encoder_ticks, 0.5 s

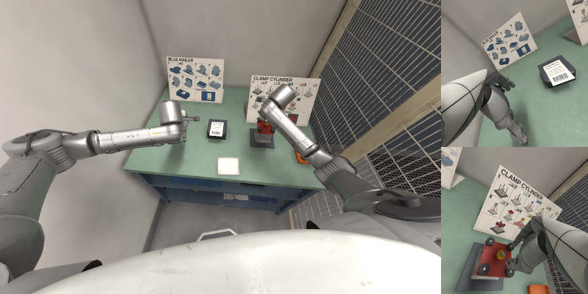R joints 27 36 -23 100 11 -92 62, 674 -375 197, 0 0 -100, 82 -57 0, 17, tips 15 27 135, 16 74 135, 6 47 80, -11 44 71. L joints 59 42 -77 112 29 -79 88, 643 82 208, 0 0 -100, -100 0 0, 104, tips 9 10 133, 25 -112 135, 6 -113 135, -11 -113 131. Torso joints 867. Base. Camera 128 -12 755, 57 -9 -82, -16 -99 0
2354,2452,1788,3186,2169,1001,2757,17,15,27,135,16,74,135,6,47,80,-11,44,71,2718,2521,1177,3317,2373,1149,3048,104,9,10,133,25,-112,135,6,-113,135,-11,-113,131,867,0,0,2048

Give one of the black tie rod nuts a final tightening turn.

2366,2506,1781,3180,2315,1146,2558,17,15,28,134,16,74,135,7,47,80,-10,44,70,2719,2521,1177,3317,2373,1149,3048,104,9,10,133,25,-112,135,6,-113,135,-11,-113,131,867,0,0,2048
